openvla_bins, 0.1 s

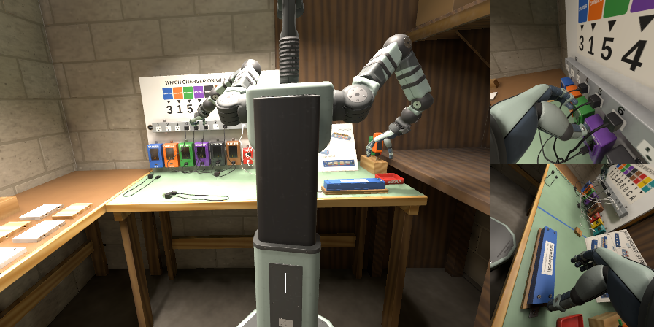R 592 -35 1092, 4 97 25, -79 -12 60, 76, tips 13 -5 104, 18 83 105, 3 84 105, -10 84 102. L -270 -232 1448, 7 47 88, 100 -3 -6, 39, tips 12 -14 105, 20 -65 105, 6 -65 105, -8 -34 56. Base. Camera 447, -5 -97 -25

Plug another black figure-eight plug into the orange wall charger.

128 128 128 128 128 128 241 128 128 128 128 128 128 128 128 128 128 128 128 129 128 128 128 128 128 124 128 128 128 128 128 128 128 128 128 128 128 128 128 128 128
